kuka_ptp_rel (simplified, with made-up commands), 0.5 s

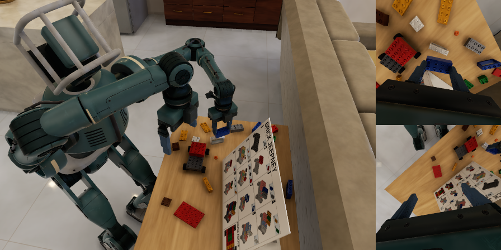R joints 137 6 -105 71 -43 97 -118, 416 15 402, 0 0 -100, 0 100 0, 110. L joints 87 79 -90 119 88 -88 7, 373 355 112, 1 1 -100, 54 84 1, 57. Torso joints 279. Base. Camera 723 -373 929, -42 58 -70, 83 56 -3

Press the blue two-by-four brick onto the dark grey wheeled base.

R: PTP_REL {A1 0.00, A2 -0.03, A3 -0.01, A4 -0.06, A5 0.01, A6 0.02, A7 -0.02}
L: PTP_REL {A1 2.40, A2 -9.70, A3 -1.83, A4 11.66, A5 0.58, A6 -0.49, A7 0.85}
L: GRIP(46.7)
